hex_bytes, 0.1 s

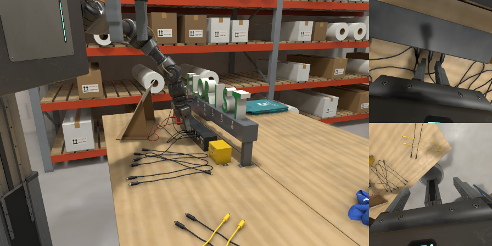R -100 -3 511, 0 100 0, -20 0 -98, 110. L 10 449 1272, 23 97 8, 32 0 -95, 23. Base. Camera 530, 0 32 95, 100 1 0

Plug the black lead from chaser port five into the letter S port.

8008008008008008000007CA8C07A87C07FA89CCA9800800800
